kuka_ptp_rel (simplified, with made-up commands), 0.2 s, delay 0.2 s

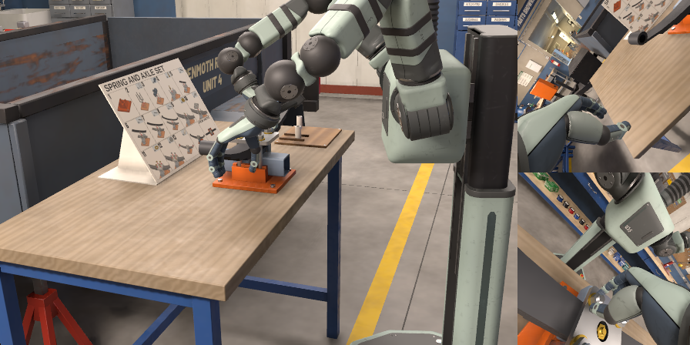R joints 138 11 18 91 -16 -81 -126, 421 -124 939, -3 1 -100, -90 44 3, 6, tips 12 26 104, 14 52 105, 5 38 52, -9 36 47. L joints 168 10 -44 116 -36 -22 -37, 433 379 998, 0 0 -100, -97 25 0, 40, tips 37 -22 103, 17 -75 105, 6 -75 107, -11 -74 102. Torso joints 634. Base. Camera 278 1467 1388, 10 -94 -34, -99 -10 -3

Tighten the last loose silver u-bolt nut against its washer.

R: PTP_REL {A1 0.17, A2 0.09, A3 -0.16, A4 0.14, A5 -0.05, A6 -0.05, A7 -0.09}
R: GRIP(0.0)
R: SET_thumb({thumb_x -1.2, thumb_y -7.7, thumb_z 5.7})
R: SET_index({index_x -1.9, index_y 7.0, index_z 5.5})
L: GRIP(39.9)
